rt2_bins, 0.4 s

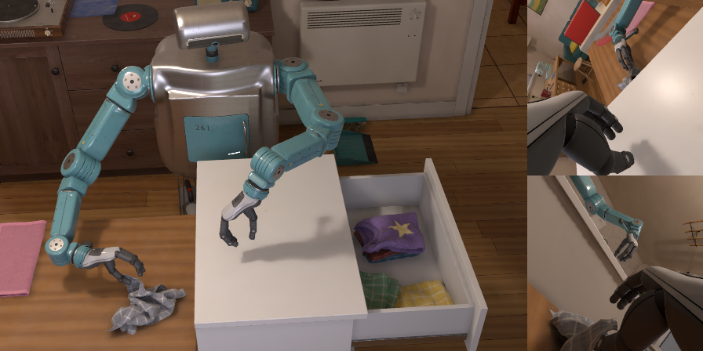R 587 -239 89, 34 70 -63, 12 64 76, 52, tips 15 13 124, 21 80 125, 4 81 125. L 639 70 273, 18 17 -97, -17 98 14, 30, tips 15 -24 125, 21 -70 125, 4 -69 125. Base. Camera 1961 87 1600, -76 2 -65, 5 100 -2

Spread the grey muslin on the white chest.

0 127 126 127 128 128 128 142 128 132 128 128 125 128 128 124 128 128 128 128 128 128 128 173 128 128 128 128 128 128 128 128 128 128 128 128
